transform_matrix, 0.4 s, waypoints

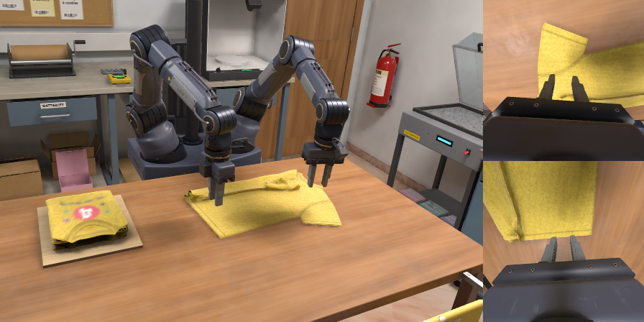R 529 -139 78, 0 0 -100, 100 8 0, 26. L 573 165 97, -8 1 -100, -24 -97 1, 33. Base. Camera 1470 -568 672, -80 43 -42, 44 90 7
right matrix: -0.083 0.997 0.001 0.529 0.997 0.083 0.001 -0.139 0.001 0.001 -1.000 0.078; gripper: 0.026
left matrix: 0.967 -0.242 -0.078 0.573 -0.242 -0.970 0.010 0.165 -0.079 0.009 -0.997 0.097; gripper: 0.033
base: 0.000 0.000 0.000

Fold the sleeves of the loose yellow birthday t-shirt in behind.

right matrix: -0.083 0.997 0.001 0.550 0.997 0.083 0.001 -0.139 0.001 0.001 -1.000 0.065
left matrix: 0.761 -0.647 -0.053 0.602 -0.647 -0.762 0.015 0.170 -0.050 0.023 -0.998 0.077
